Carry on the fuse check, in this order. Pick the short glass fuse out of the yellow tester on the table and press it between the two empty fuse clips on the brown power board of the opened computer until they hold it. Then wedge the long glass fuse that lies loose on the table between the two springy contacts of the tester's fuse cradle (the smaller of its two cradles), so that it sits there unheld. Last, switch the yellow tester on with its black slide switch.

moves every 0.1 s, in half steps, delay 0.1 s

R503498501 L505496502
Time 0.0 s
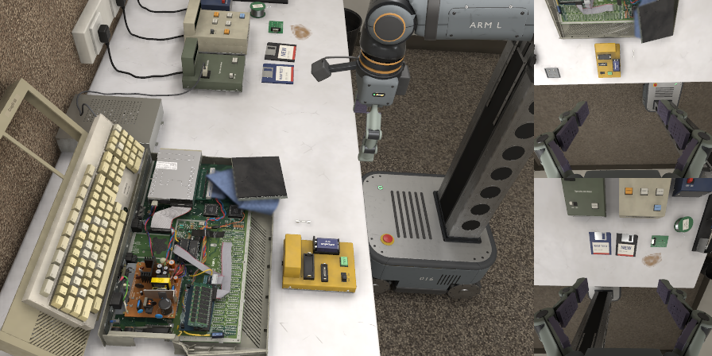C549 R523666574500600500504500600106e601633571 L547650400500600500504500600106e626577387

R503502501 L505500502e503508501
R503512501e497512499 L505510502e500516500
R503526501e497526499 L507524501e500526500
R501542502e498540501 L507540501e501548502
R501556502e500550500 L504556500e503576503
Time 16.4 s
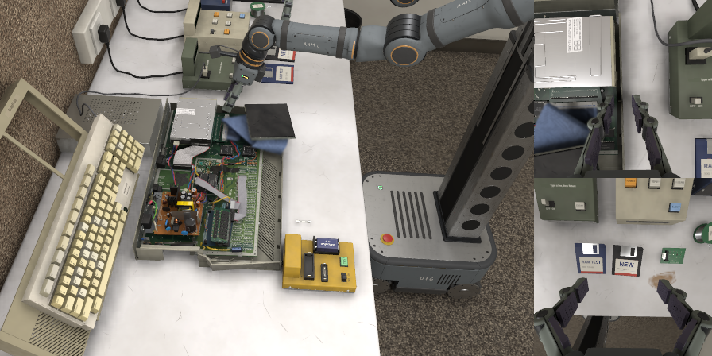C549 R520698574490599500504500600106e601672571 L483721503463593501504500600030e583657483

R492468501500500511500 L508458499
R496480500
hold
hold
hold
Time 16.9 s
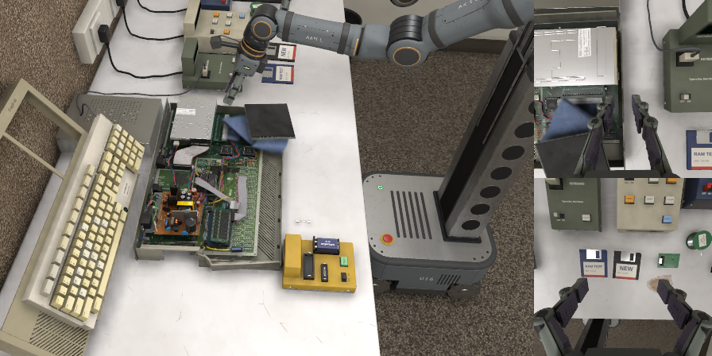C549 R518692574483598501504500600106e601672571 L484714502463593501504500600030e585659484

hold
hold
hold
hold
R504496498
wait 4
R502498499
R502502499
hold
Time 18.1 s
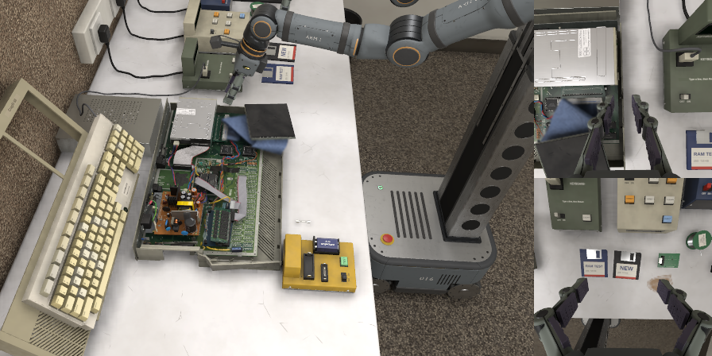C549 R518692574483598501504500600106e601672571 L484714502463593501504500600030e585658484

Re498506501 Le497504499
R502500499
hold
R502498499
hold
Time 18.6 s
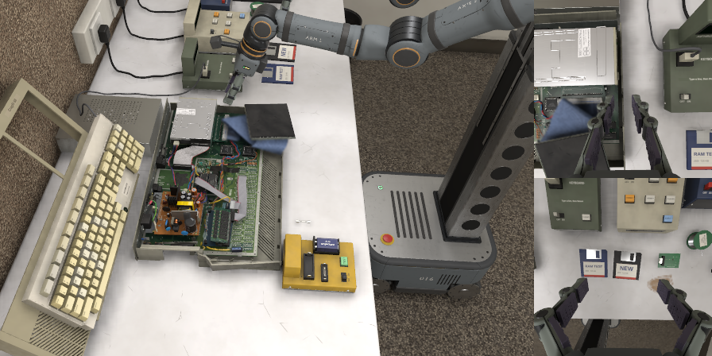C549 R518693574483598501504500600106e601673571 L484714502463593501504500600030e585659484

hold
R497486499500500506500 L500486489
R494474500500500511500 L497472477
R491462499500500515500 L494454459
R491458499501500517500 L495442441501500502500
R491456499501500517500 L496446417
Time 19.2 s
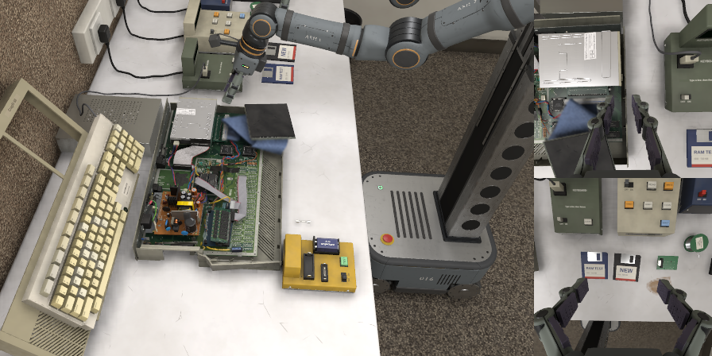C549 R517690574479598501504500600106e601673571 L483711500463593501504500600030e585660483

R491458499502500516500 L499460394500500504500
R491456499502500516500 L504476375500500506500
R491458499501500517500 L506484365501500508500
R495468498 L508488358501500508500
L510490357501500508500
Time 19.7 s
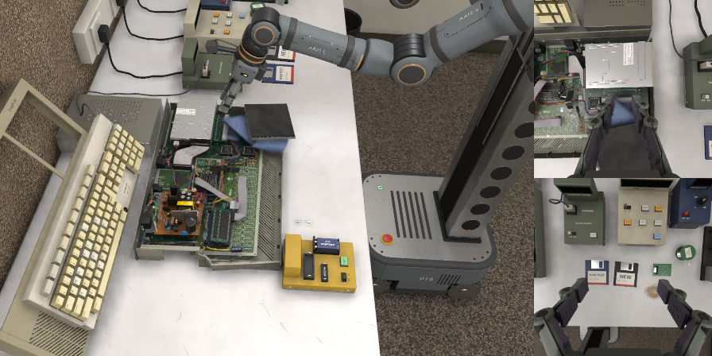C549 R515682574468595501504500600106e601673571 L483704480460592502504500600030e586664472

L510492357499500507500
L509494355499500507500
L509496355499500507500
L507498356499500509500
L508502358499500509500
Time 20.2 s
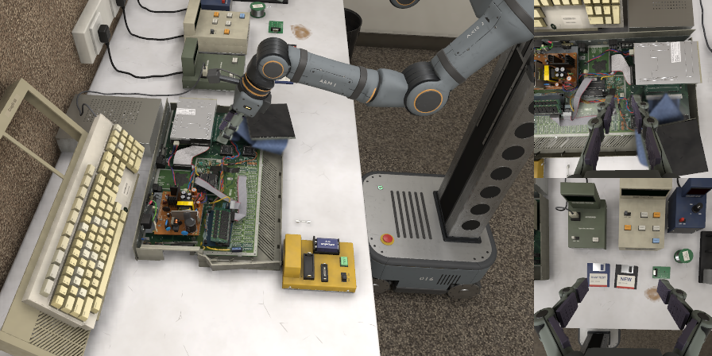C549 R514680574465594501504500600106e601673571 L484703452455589502504500600030e590667452

L508504358499500509500
L507508356499500509500
L507512356499500509500
L508516358499500509500
L506516359500500511500
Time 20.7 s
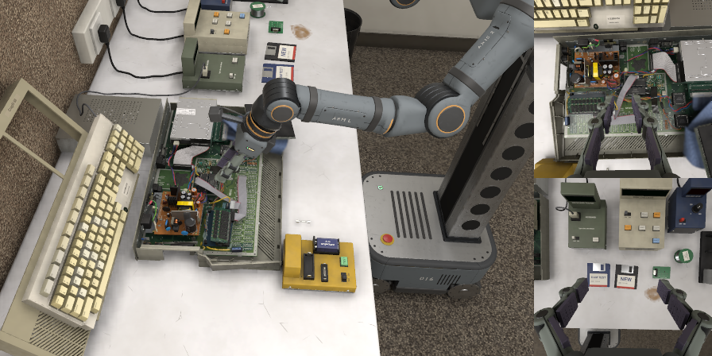C549 R514680574465594501504500600106e601673571 L485704424450587502504500600030e594664433

L506516359500498511500
L506516359500498511500
L506516365499498509500
L505514378499500509500
L506510404
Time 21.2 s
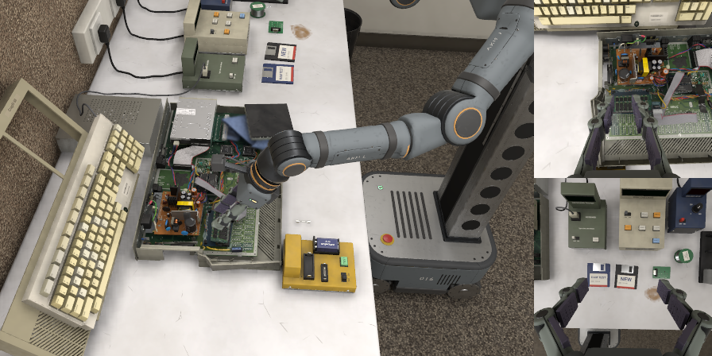C549 R514680574465594501504500600106e601673571 L485709397445583503504499600030e594657421

L506506430
L505502461499498503500
hold
hold
L502498499498500501500
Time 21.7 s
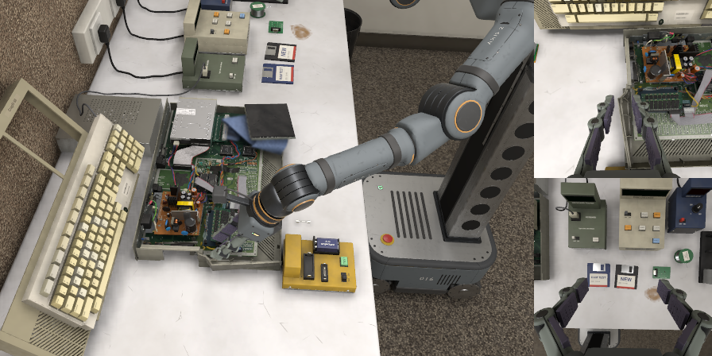C549 R514680574465594501504500600106e601673571 L486710383443582503504499600030e590650418

L503498501
hold
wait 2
R502498504
L502494506
hold
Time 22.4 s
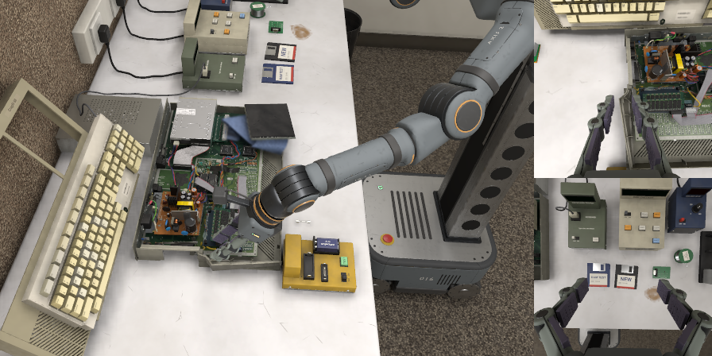C549 R514680574465594501504500600106e601673571 L486711382442582502504500600030e590650418

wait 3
R502500504
R502504504
R503512503e498510501 Le499508498
R503520503e497520499 L503494503e503518497
R503528501e497530499 Le504528494
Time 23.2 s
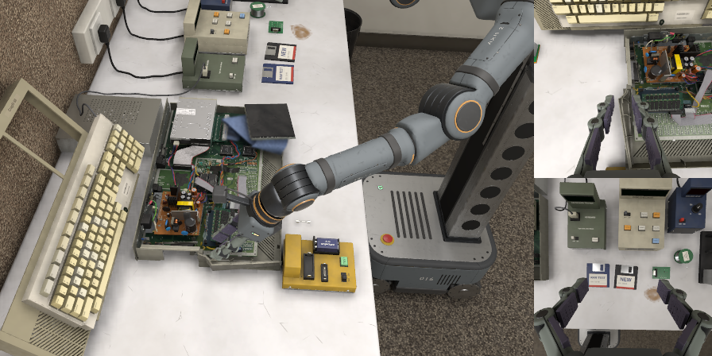C549 R514680574465594501504500600106e601673571 L486710383442582502504500600030e590651418

R503532501e497536497 Le505534491
R503538501e497542497 Le505538491
R503544501e497546499 Le504542490
R501550502e497550499 Le504544490
R501554502e497554499 Le502544488
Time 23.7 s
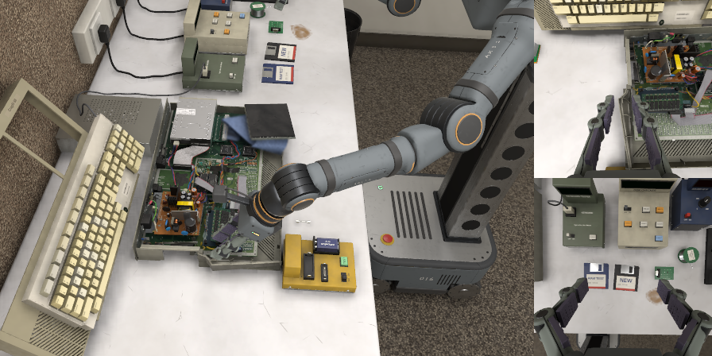C549 R514688574465594501504500600106e601680571 L486710383442582502504500600030e592658416

R501556502e497556499 Le500546489
R503558503e497558499 Le500546489
R503558503e497558499 L503496501e498546490
R503556503e497558499 Le496544491
R503552501e496556500 Le494542492
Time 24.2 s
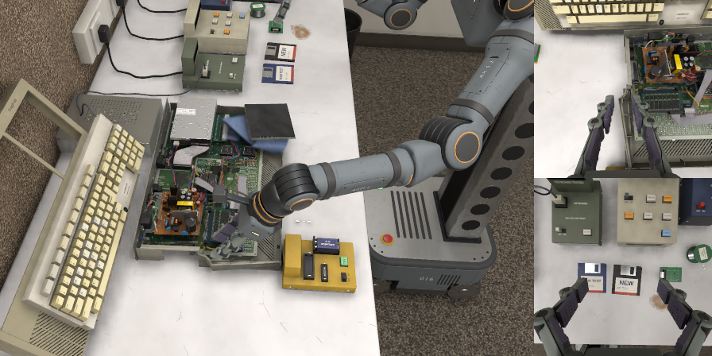C549 R514699574465594501504500600106e601691571 L486710383442582502504500600030e594667413

R503548501e496550500 Le495538493
R501542502e497544499 Le493534494
R501536502e497538499 L503498501e494528496
R501530502e497530499 Le493522499
R503522501e497524499
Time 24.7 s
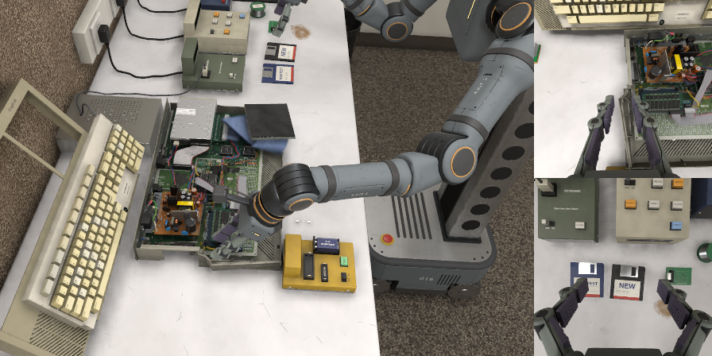C549 R514708574465594501504500600106e601701571 L486710382442582502504500600030e594675411

R503514501
hold
L503498503
hold
hold
hold
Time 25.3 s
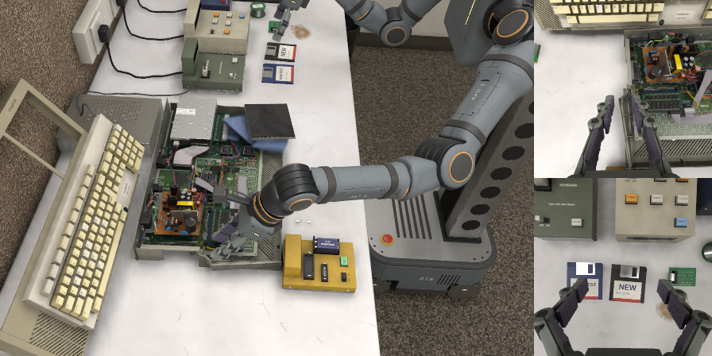C549 R514711574465594501504500600106e601704571 L486710383442582502504500600030e593677411

L490502506500500504490
L476504510501500508500
L457510516500500515500
L444512521501500519500
L442514522500502522500
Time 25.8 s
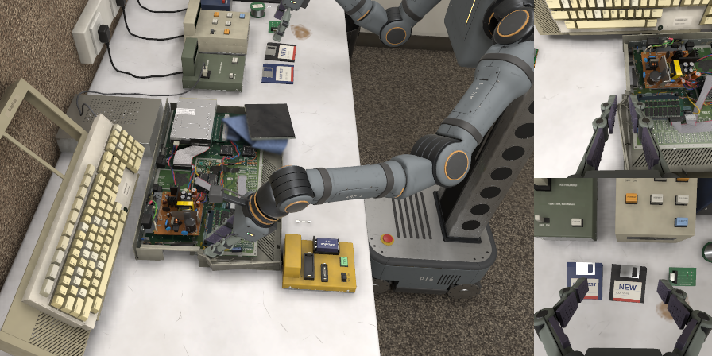C549 R514711574465594501504500600106e601704571 L481712384439579503504500600020e592677413

L446514521500502520500
L459514515500500515500
L472516512499500509500
L483516507
L489518505
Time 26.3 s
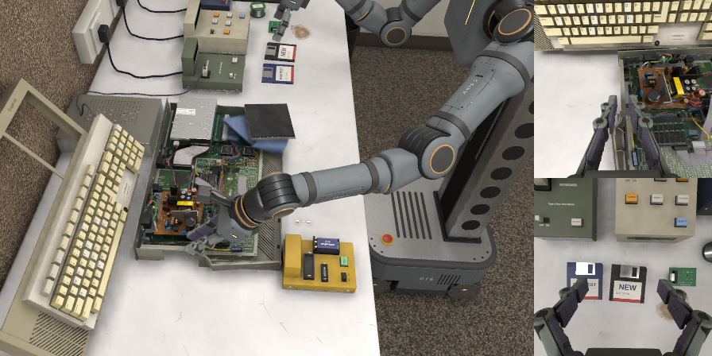C549 R514712574465594501504500600106e601704571 L472715387431572504505499600020e586677418

L492516501
L494516502
L497512503
L499504503
hold
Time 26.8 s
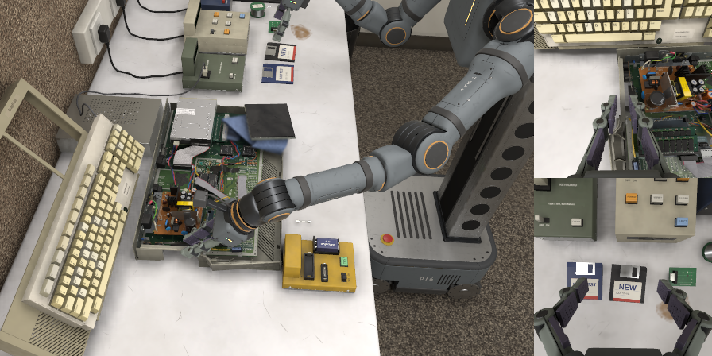C549 R514712574465594501504500600106e601704571 L470719387431572504505500600020e584676420

hold
hold
L503496503500500500480
hold
hold
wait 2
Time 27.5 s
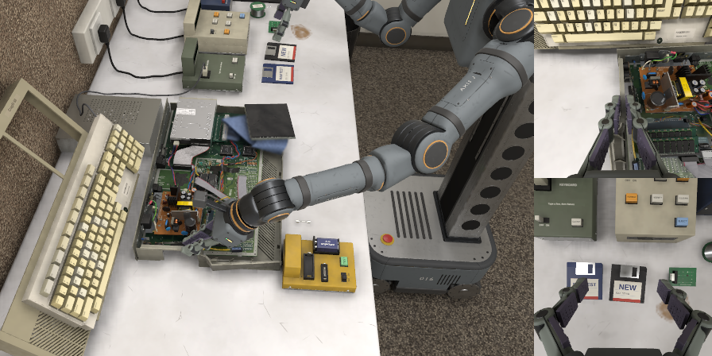C549 R514712574465594501504500600106e601704571 L470719387431572504505500600008e583676420

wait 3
L503492503
L503488503
L503482503
L503478507
L503476512
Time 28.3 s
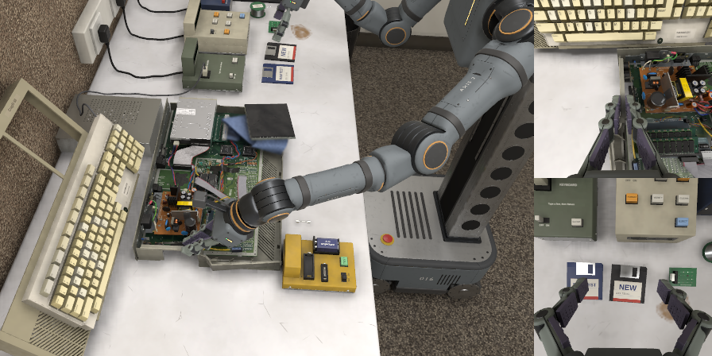C549 R514712574465594501504500600106e601704571 L470719387431572503504499600008e584676420

L503474518
L504474524
L505476528
hold
hold
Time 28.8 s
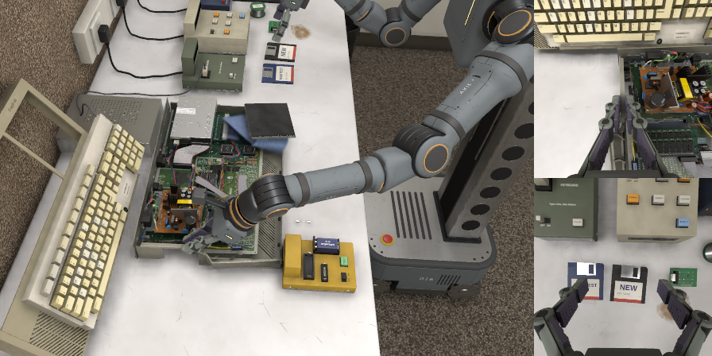C549 R514712574465594501504500600106e601704571 L470718388432573502504500600008e585677420

hold
hold
L504484524
L505484537
L505484552
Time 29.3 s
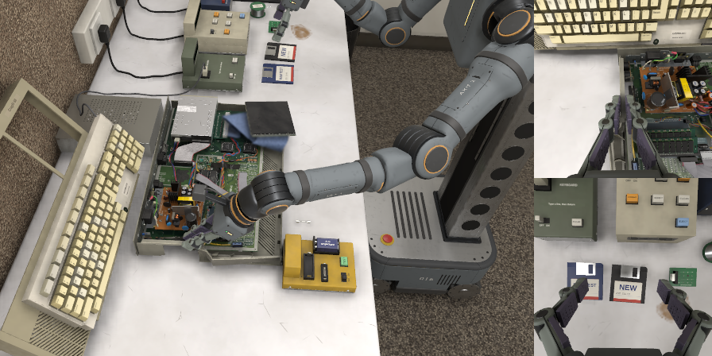C549 R514712574465594501504500600106e601704572 L470718390432573502504500600008e585678420

L505484559
L504482561
L505484563
L503484559
L503484555
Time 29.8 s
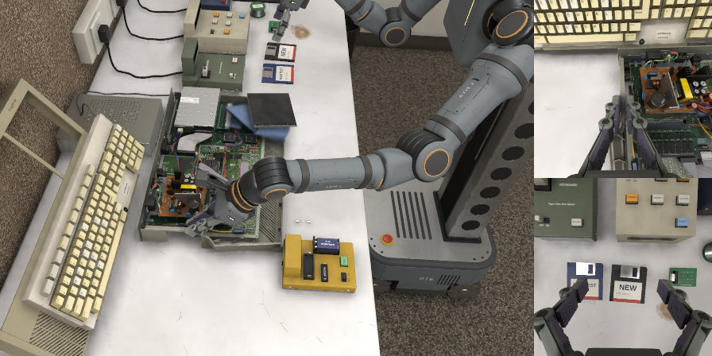C549 R514712574465594501504500600106e601704572 L471718398432573502504500600008e588683422

L504484542
L503484529
R504498505
hold
hold
L504482516
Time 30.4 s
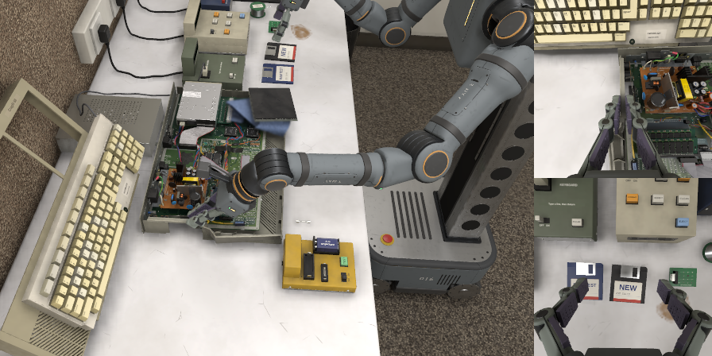C549 R514712574465594501504500600106e601704572 L471718404432573503504500600008e589685424

L506482519
L511482521502500504500
L515482520502498504500
L520482511
R503498503 L524482505502496504500
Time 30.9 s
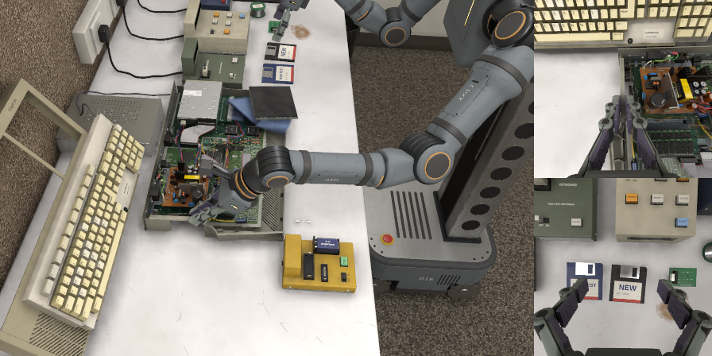C549 R514712574465594501504500600106e601704572 L472718405431573502503500600008e590687424

L527484502501496502500
L529486501501494502500
L525488498
L521496498499496503500
L516500497
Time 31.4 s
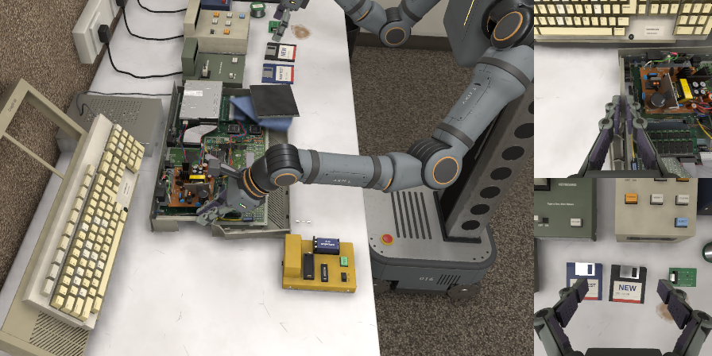C549 R514712574465594501504500600106e601704571 L476718406431573501500499600008e594689422

L510502498
L511492500
hold
hold
hold
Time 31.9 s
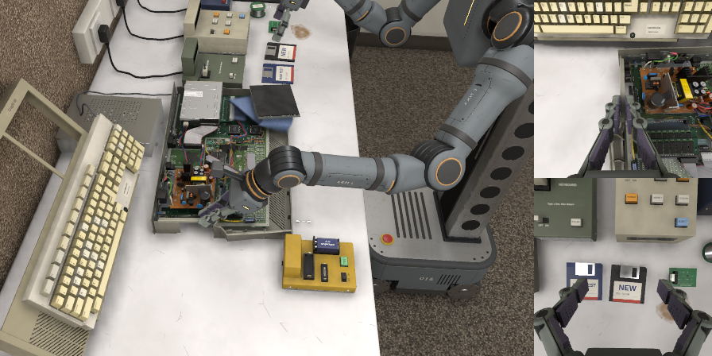C549 R514712574465594501504500600106e601704571 L477719405430572500499499600008e596690421

hold
L504498500500500500512
L501498502
hold
L503496501
L509490501500496496500
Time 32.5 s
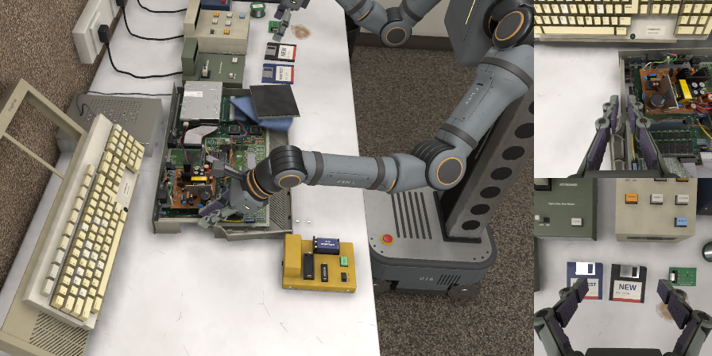C549 R514712574465594501504500600106e601704571 L477718405430572500499499600019e596689421

L519472499500492494480
L534450492500486489500
L547440487501480487500
L556444479503470486500
L561458470505462485500
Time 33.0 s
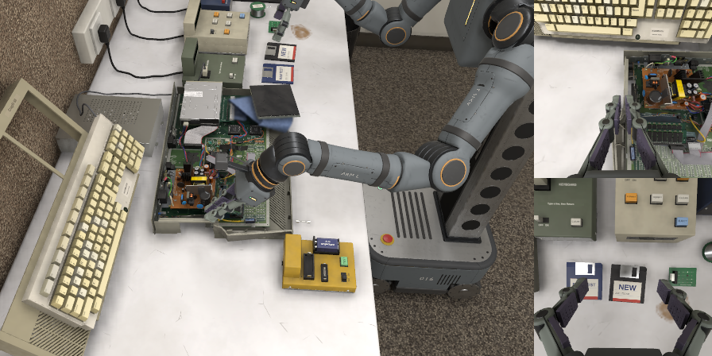C549 R514712574465594501504500600106e601704571 L481712404434575495492499600001e597689419

L564472462505456485500
L567480457506452484500
L569486454506452484500
L569486454507450486500
L571488453507450486500
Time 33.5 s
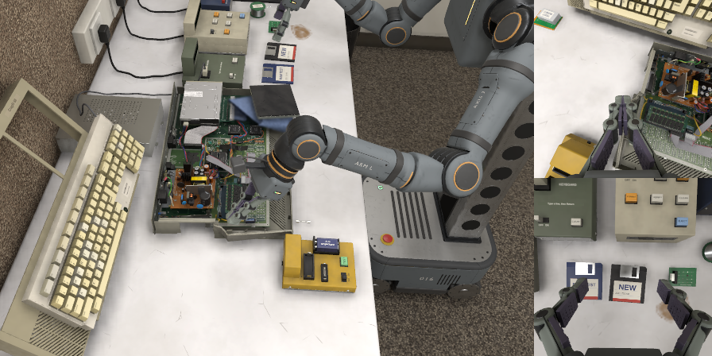C549 R514712574465594501504500600106e601704571 L493707396446582480463498593000e601687413

L572488455507450486500
L572492455507450486500
L573492456507450486500
L574498458507450486500
L573500461505450487500
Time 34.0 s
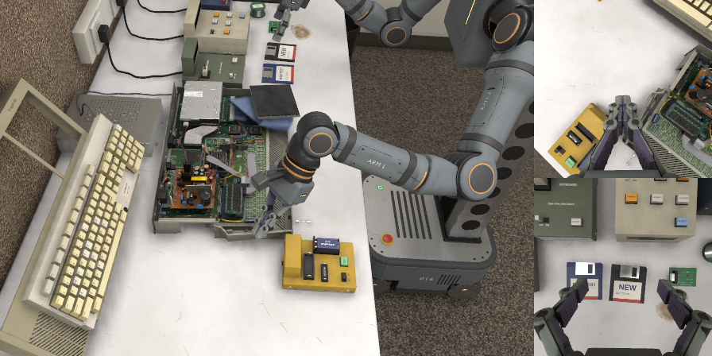C549 R514712574465594501504500600106e601704571 L505705388460586470437498578000e605683408

L571504464507450491500
L571508468506450493500
L570512471507450495500
L568514471505450496500
L570518475507450497500
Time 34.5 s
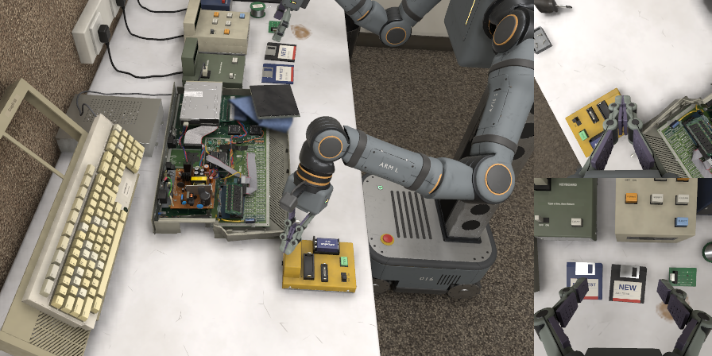C549 R514712574465594501504500600106e601704571 L520707380478590463413499550000e610679402

L570522475507450497500
L571522477507450497500
L569522478506450498500
L563518480505456496500
L554514484505462496500
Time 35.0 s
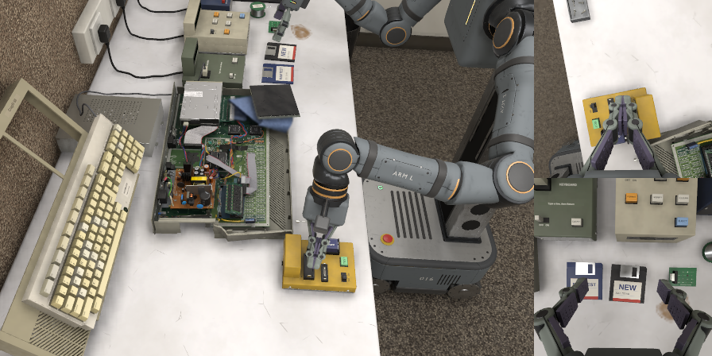C549 R514712574465594501504500600106e601704571 L533712375492592462402499518000e617674397

L537508489504474498500
L522504495502486499500
hold
hold
hold
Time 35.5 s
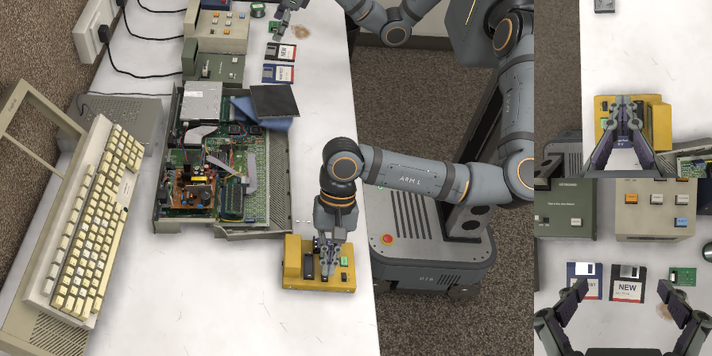C549 R514712574465594501504500600106e601704571 L538714374498593463400500504000e620669394

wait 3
L503498501
hold
hold
L503508501
L503518501
L503528501
L503530501
L503524501
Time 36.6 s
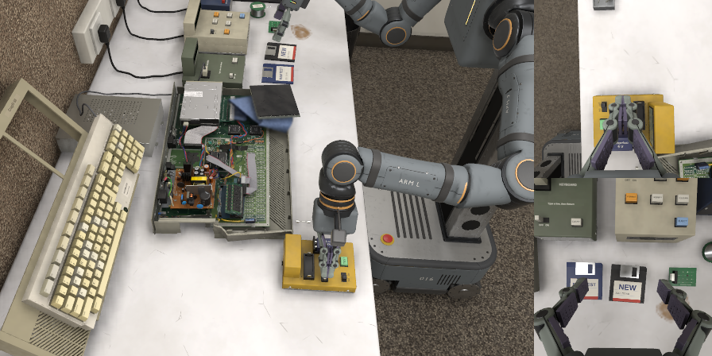C549 R514712574465594501504500600106e601704571 L538716373498593463400500504000e620671395

L503520501
L503514501
L503512501
L502508504
L502506506
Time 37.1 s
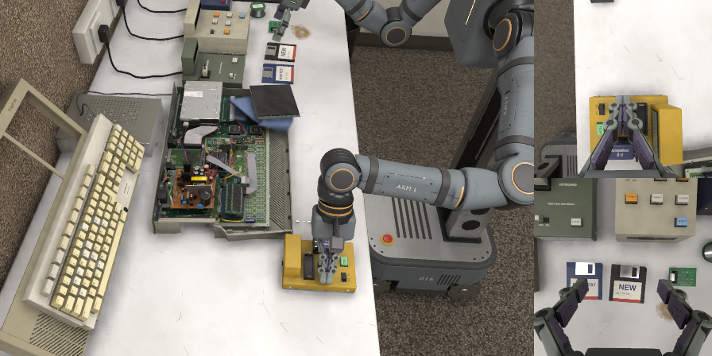C549 R514712574465594501504500600106e601704571 L538721373498593463400500504000e621674396

L503504507
L504504509
L504502509
L502502510
hold
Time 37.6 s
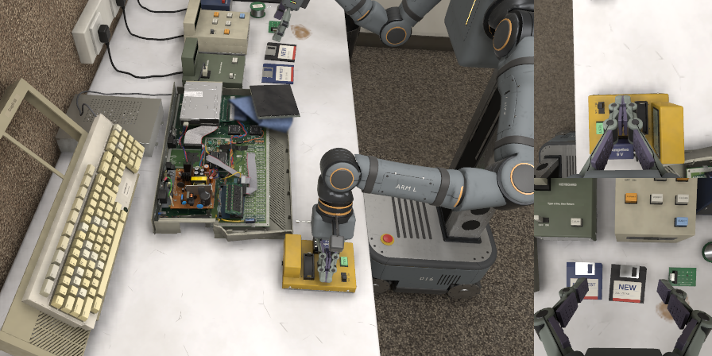C549 R514712574465594501504500600106e601704571 L538721374498593462400500504000e621675396

L502498506
hold
L502494504
L503492503
L503490503
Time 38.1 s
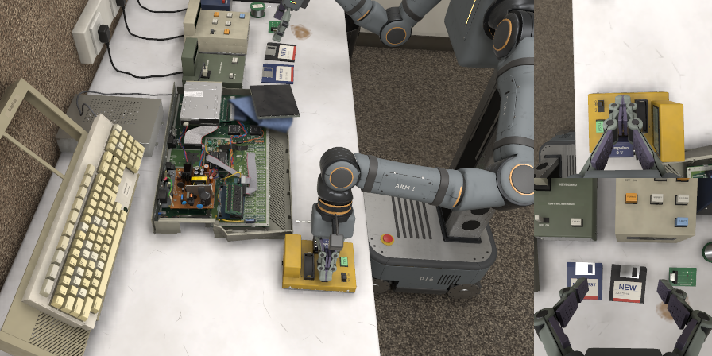C549 R514712574465594501504500600106e601704571 L538722375498593463400500504000e621675397

L503488503
L504486505
L502486506
L503486507
L503488507
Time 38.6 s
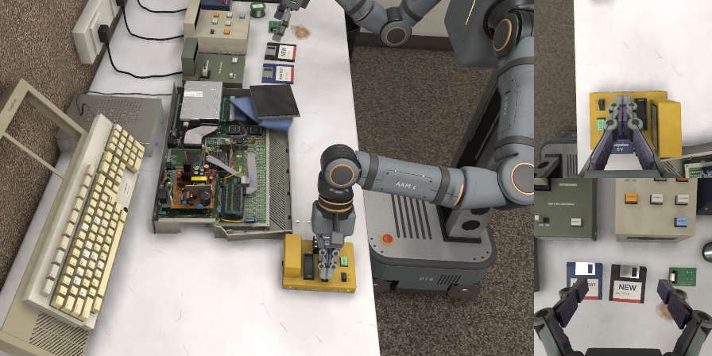C549 R514712574465594501504500600106e601704571 L538720375498593463400500504000e621674396

L504488509
L502490510
L503490512
L503492512
L504494514
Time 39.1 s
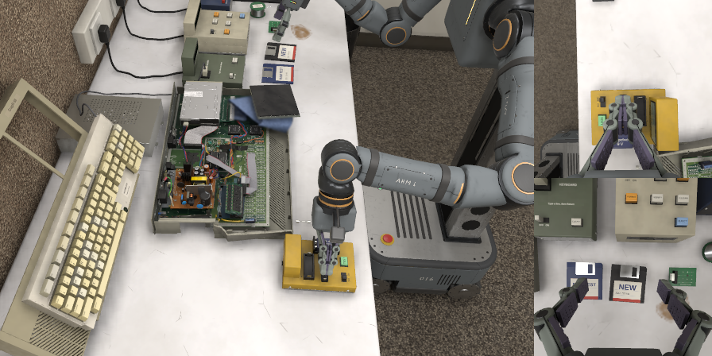C549 R514712574465594501504500600106e601704571 L538718377498593462400500504000e620674396

L502498516
L504498514
L503500512
L502500510
L503496507
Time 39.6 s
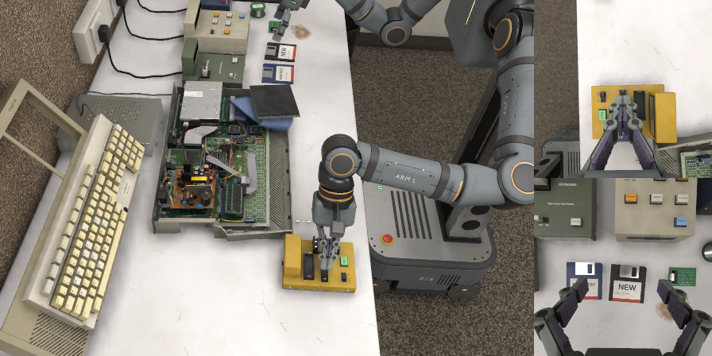C549 R514712574465594501504500600106e601704571 L539717379498593462400500504000e620674396

L502492506
L503490503
hold
hold
hold
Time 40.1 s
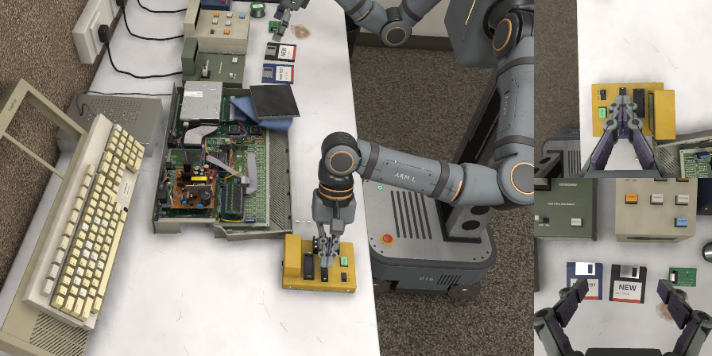C549 R514712574465594501504500600106e601704571 L539716380498593463400500504000e620674396

hold
L503498501500500500514
L503496501
hold
hold
hold
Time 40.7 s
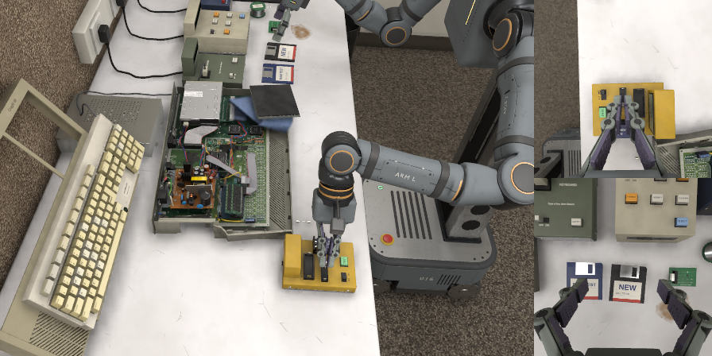C549 R514712574465594501504500600106e601704571 L539716380498593463400500504009e620674396

hold
L503498501498500501500
L503498503489500500500
L502500506478500500500
L502502510466500501500
L503502512460500502500
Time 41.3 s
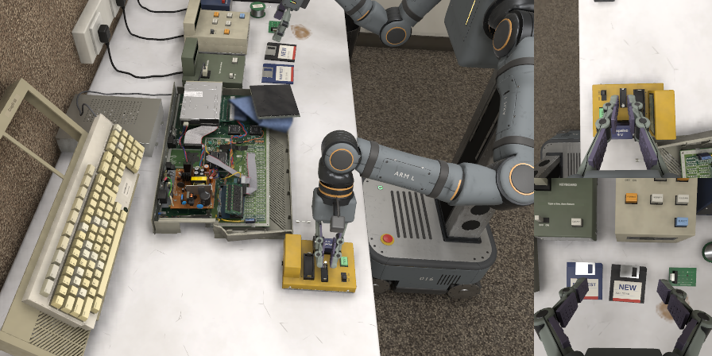C549 R514712574465594501504500600106e601704571 L539716380498592460400500504014e620676397

L505504511458500503500
L504504509462500503500
L503506507
L504510505
L503508503494500500500
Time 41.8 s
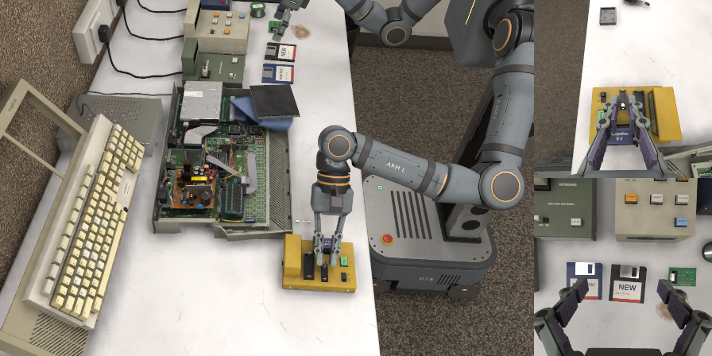C549 R514712574465594501504500600106e601704571 L539718382497578438400500505014e620688406

hold
hold
hold
hold
L503498501500500500486
hold
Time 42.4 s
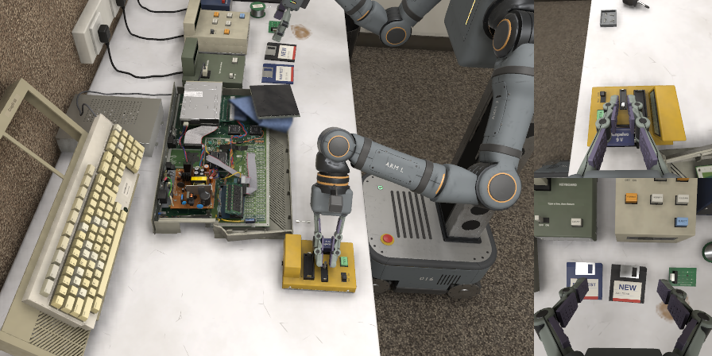C549 R514712574465594501504500600106e601704571 L539719382497577436400500505014e620690408

hold
hold
hold
hold
hold
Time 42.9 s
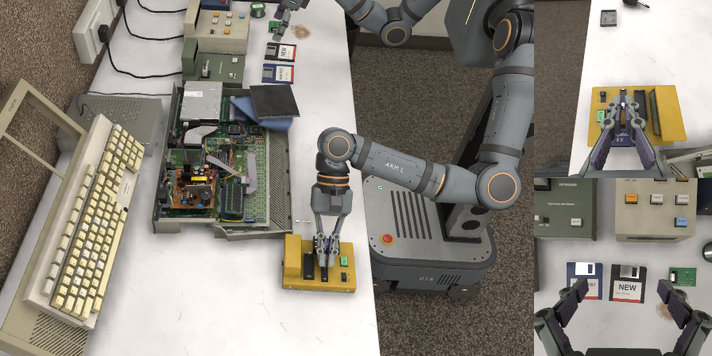C549 R514712574465594501504500600106e601704571 L539719382497577436400500505004e620690408

hold
L503488501
L501480497504500500500
L500480485517500499500
L499486472532500498500
L501490461542500497500
L500492454549500499500
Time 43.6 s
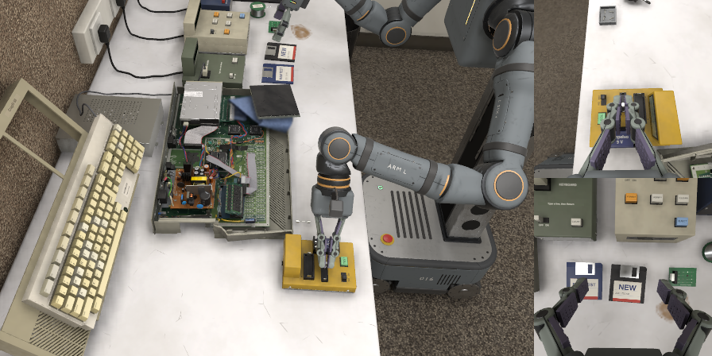C549 R514712574465594501504500600106e601704571 L539717380498581441400500505004e620685404

L500492454552498500500
L500492452552498500500
L498492453552500500500
L498494453552500500500
L498496453550500501500
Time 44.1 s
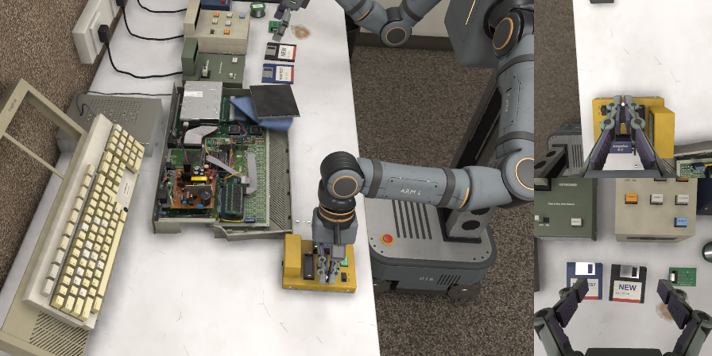C549 R514712574465594501504500600106e601704571 L538717371500596471400501504004e619670394

L500504454548500500500
L499522457532500499500
L500538459
L501546465
L502542469
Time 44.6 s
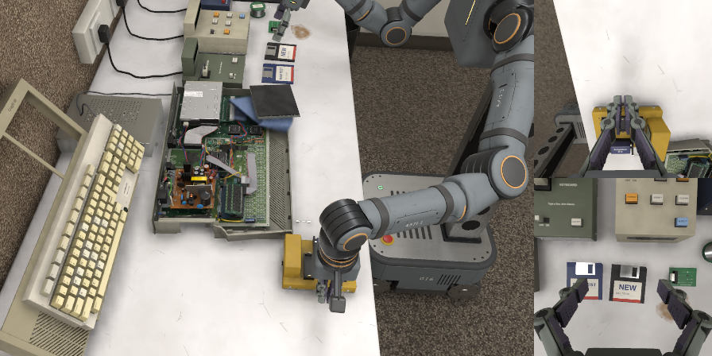C549 R514712574465594501504500600106e601704571 L537720360500600500400500504004e611669397

L502528480
hold
hold
L504500500500500500500
hold
